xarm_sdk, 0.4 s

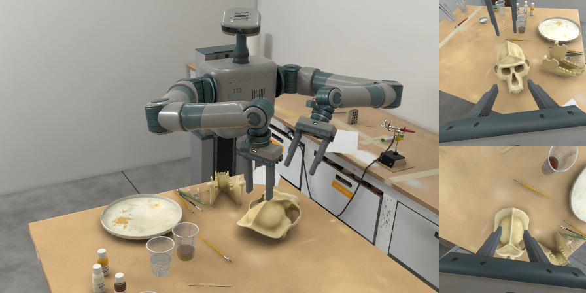R 691 -297 160, -5 10 -99, -91 -41 1, 60. L 594 -80 152, 26 -59 -77, -91 -41 0, 83. Camera 1830 -1050 912, -80 43 -41, 47 88 2
right.set_servo_cartesian([691.3, -297.2, 159.9, 179.6, 6.2, -66.0])
right.set_gripper_position(395)
left.set_servo_cartesian([594.2, -80.1, 151.8, 179.8, -39.9, -65.7])
left.set_gripper_position(548)

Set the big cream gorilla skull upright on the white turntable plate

right.set_servo_cartesian([723.2, -369.8, 158.6, 180.0, 11.6, -65.9])
left.set_servo_cartesian([594.2, -80.2, 151.8, 179.8, -39.9, -65.7])
